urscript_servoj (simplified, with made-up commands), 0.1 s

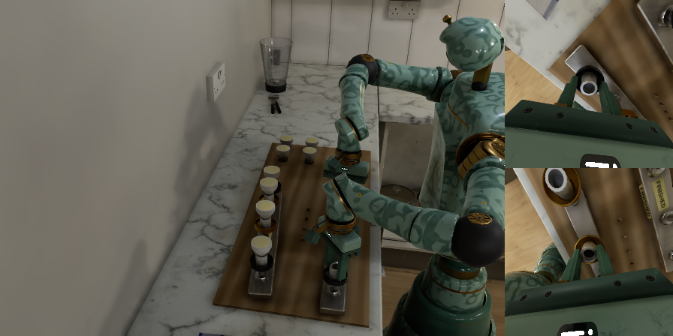R joints 111 -9 -103 87 126 -78 35, 374 154 1047, 3 17 -98, 99 -16 1, 28. L joints 121 80 -120 121 121 -100 105, 375 385 1017, 0 0 -100, 58 -82 0, 40. Torso joints 360. Base. Camera 373 1304 1821, 18 -84 -51, -98 -20 -1
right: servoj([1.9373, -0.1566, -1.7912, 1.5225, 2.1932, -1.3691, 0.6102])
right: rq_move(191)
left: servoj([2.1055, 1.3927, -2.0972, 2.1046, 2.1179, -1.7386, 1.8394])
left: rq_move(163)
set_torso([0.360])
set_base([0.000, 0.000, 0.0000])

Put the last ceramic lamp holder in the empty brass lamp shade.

right: servoj([1.9362, -0.1576, -1.7918, 1.5204, 2.1924, -1.3692, 0.6094])
right: rq_move(255)
left: servoj([2.0944, 1.3932, -2.0862, 2.1030, 2.1174, -1.7402, 1.7433])
set_base([0.000, 0.000, -0.0002])
